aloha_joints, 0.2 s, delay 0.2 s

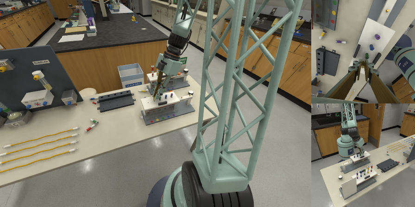R joints 26 22 125 27 48 -141, 543 -119 182, -3 38 -92, -100 -8 -1, 12. Torso joints 11. Base. Camera 50 170 682, 61 -35 -71, -50 -87 0
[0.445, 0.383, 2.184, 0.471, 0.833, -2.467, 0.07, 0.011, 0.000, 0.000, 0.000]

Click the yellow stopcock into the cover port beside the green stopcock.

[0.444, 0.395, 2.193, 0.480, 0.812, -2.480, 0.00, 0.011, 0.000, 0.000, 0.000]
